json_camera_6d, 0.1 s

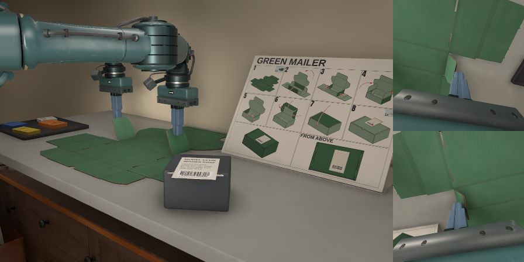R -52 -1 1017, -1 97 23, -76 -16 63, 0. L -253 -52 1186, 1 97 23, -76 -14 63, 0. Base. Camera 1159, 0 -97 -23
{"right": {"position": [-0.052, -0.001, 1.017], "rotation": [-0.651, 0.169, -0.740, -0.759, -0.158, 0.631], "gripper": 0.000}, "left": {"position": [-0.253, -0.052, 1.186], "rotation": [-0.647, 0.181, -0.741, -0.763, -0.138, 0.632], "gripper": 0.000}, "base": [0.000, 0.000, 0.000]}

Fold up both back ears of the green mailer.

{"right": {"position": [-0.073, 0.003, 1.038], "rotation": [-0.651, 0.168, -0.740, -0.759, -0.160, 0.631], "gripper": 0.000}, "left": {"position": [-0.228, -0.028, 1.167], "rotation": [-0.652, 0.173, -0.738, -0.758, -0.134, 0.638], "gripper": 0.000}, "base": [0.000, 0.000, -0.001]}
